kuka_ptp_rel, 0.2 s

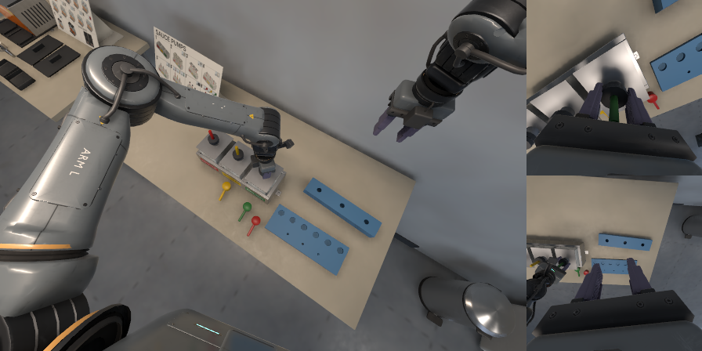R joints 125 20 -126 81 -74 36 -33, 570 -181 460, 1 0 -100, -2 -100 0, 46. L joints 96 15 -128 88 -53 7 -73, 496 109 167, 0 0 -100, -83 -55 0, 42. Torso joints 511. Base. Head 19 69. Camera 213 18 868, 34 12 -93, 32 -95 0

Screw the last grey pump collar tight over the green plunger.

R: PTP_REL {A1 0.18, A2 -0.08, A3 -0.02, A4 -0.15, A5 -0.16, A6 0.21, A7 -0.15}
L: PTP_REL {A1 0.61, A2 -0.14, A3 -0.65, A4 0.23, A5 0.46, A6 0.43, A7 -22.83}
L: GRIP(34.3)
SET_torso({t1 -1.9})
